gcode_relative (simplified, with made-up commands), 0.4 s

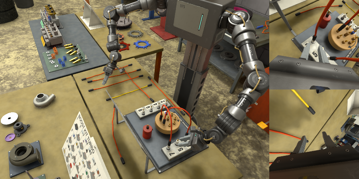R 564 -350 910, 63 6 -77, 61 58 54, 56. L 613 360 955, 25 -64 -73, -93 -36 -1, 28. Base. Camera 1221 587 1876, -53 -51 -68, -70 71 2

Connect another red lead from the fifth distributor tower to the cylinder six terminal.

T1 G91 G1 X8.2 Y-88.0 Z-11.8 A-13.4 B-0.4 C8.3 S55.7
